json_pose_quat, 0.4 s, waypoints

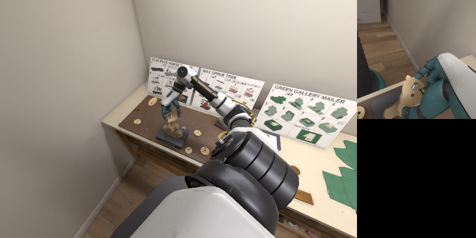R 368 -328 212, -34 16 -93, 45 89 0, 39, tips 15 6 124, 15 76 126, 6 44 68, -10 42 60, -21 40 55. Base. Head -45 50. Camera 46 -61 694, 45 -45 -77, -71 -71 0
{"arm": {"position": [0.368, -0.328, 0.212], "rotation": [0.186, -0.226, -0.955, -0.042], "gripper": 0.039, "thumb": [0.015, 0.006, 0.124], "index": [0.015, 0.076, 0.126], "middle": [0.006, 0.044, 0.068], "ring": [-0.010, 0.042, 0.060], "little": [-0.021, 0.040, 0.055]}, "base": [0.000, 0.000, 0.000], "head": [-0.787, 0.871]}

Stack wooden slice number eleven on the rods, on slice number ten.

{"arm": {"position": [0.367, -0.329, 0.183], "gripper": 0.024, "thumb": [0.015, 0.019, 0.124], "index": [0.016, 0.065, 0.124], "middle": [0.006, 0.044, 0.066], "ring": [-0.010, 0.041, 0.059], "little": [-0.021, 0.041, 0.053]}, "head": [-0.786, 0.872]}
